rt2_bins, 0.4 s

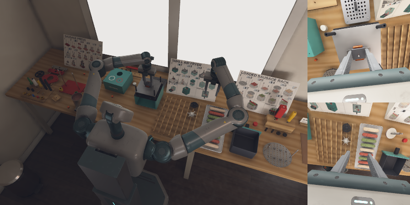R 625 -401 318, 0 0 -100, 0 -100 0, 62. L 683 85 193, 0 -1 -100, 1 -100 1, 46. Base. Camera -409 -407 1446, 58 24 -78, 34 -94 -4

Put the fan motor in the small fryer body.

0 128 128 128 128 128 128 131 128 128 125 128 128 128 184 128 128 128
